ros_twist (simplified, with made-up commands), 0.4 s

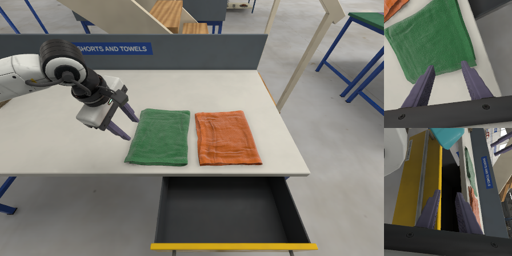R 129 -200 808, 68 68 -27, 47 -12 88, 32. L 479 201 971, 24 -10 -97, -93 27 -26, 55. Base. Head 0 49. Camera 148 0 1356, 65 0 -76, 0 -100 0

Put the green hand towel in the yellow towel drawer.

right_twist: {linear: {x: 0.102, y: 0.070, z: 0.045}, angular: {x: 0.18, y: 0.18, z: 0.05}}
right_gripper: {position: 0.032}
left_twist: {linear: {x: 0.005, y: 0.001, z: -0.005}, angular: {x: 0.00, y: 0.01, z: 0.01}}
left_gripper: {position: 0.055}
cmd_vel: {linear: {x: 0.000, y: 0.000}, angular: {z: 0.000}}
head: {pan: 0.00, tilt: 0.00}
